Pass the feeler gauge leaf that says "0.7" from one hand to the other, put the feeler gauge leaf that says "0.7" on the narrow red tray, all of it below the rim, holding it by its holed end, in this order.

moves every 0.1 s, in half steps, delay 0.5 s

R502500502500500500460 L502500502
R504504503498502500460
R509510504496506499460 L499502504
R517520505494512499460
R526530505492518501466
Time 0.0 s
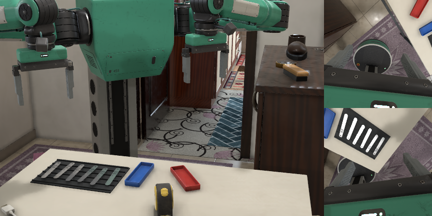C518 R427577506501600500410500456110e349536556 L531575550500600499411500455110e593539617

R533540506488524500500
R542546506486528499500
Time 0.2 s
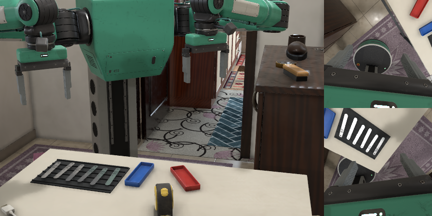C518 R427577506501600500410501456087e349536556 L531575550500600499411500455110e593539617

R544550506486530499500
R546550506484530497500
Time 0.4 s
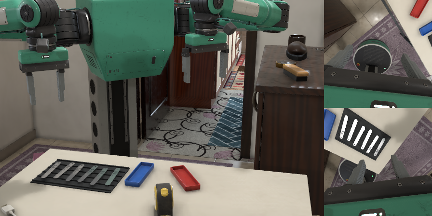C518 R428578506501600498409500459048e349536556 L530575550500600500411500455110e593539617

R543552508484530497500
R543550508484530499500
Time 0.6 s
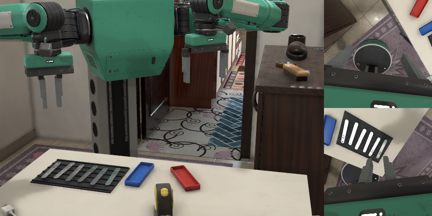C518 R431582506500600495406499466024e350536555 L530575550500600500411500455110e593539617

R543550508484532499500e539498475
R544550506484532497500
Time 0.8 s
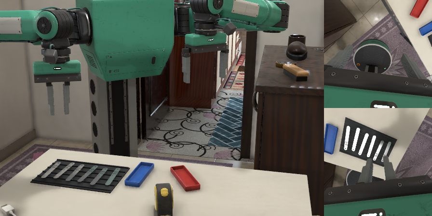C518 R436587506500599490403497476024e352537554 L530575550500600500411500455110e593539617

R544552506484530497500
R543556508486526499500
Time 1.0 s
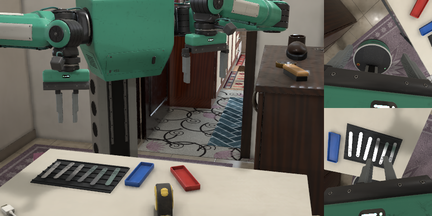C518 R441592507499599484401497487024e355538552 L531575550500600500411500455110e593539617

R539554507488522500500
R533552506492516499500
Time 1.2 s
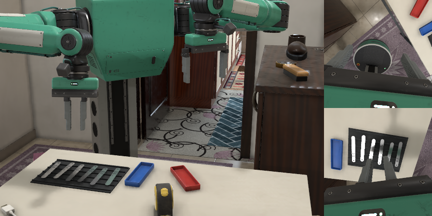C518 R445598507497598479400497499024e358539550 L530575550500600500411500455110e593539617

R525544507494510499500
R517534505
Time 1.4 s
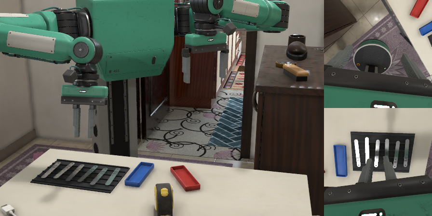C518 R450603508495596474401498511024e362539547 L531575550500600500411500455110e593539617

R509520504
hold
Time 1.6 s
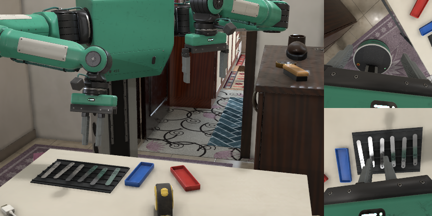C518 R454609508492595470402498520024e368541544 L530575550500600500411500455110e593539617

hold
hold
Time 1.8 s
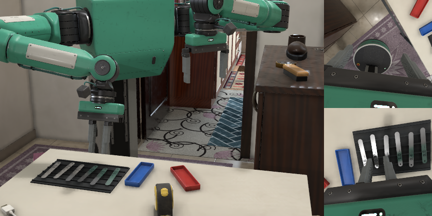C518 R458615508491594468403499526024e372543541 L531575550500600500411500455110e593539617

R502500502
hold
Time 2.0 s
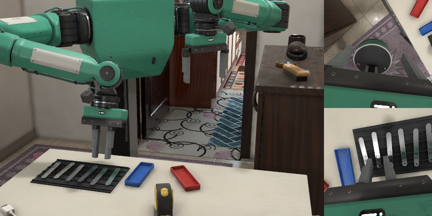C518 R459618509490594467404500527024e375545540 L530575550500600500411500455110e593539617

R503500505
hold
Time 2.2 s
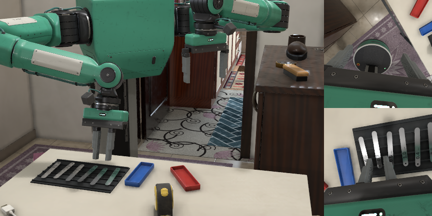C518 R459618509491594467404500527024e375545540 L530575550500600500411500455110e593539617

hold
R500502502
R500510502
R500522500
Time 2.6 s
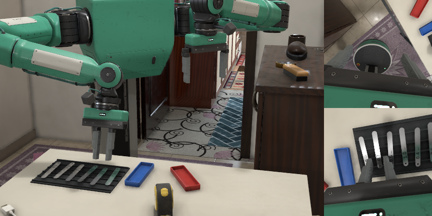C518 R459618509491594467404500527024e375545540 L531575550500600500411500455110e593539617

R500530500
R500532500
